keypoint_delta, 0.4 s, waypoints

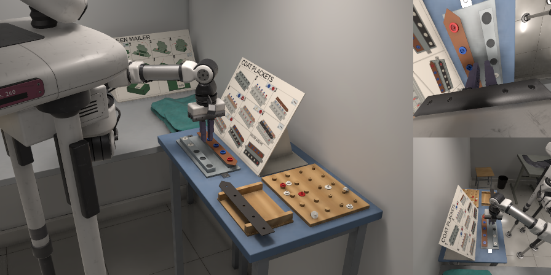R -5 660 1281, 0 100 -1, -91 0 -41, 13. Camera 741, 0 46 89, 100 1 0

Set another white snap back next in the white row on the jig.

R612500391499500499499500500
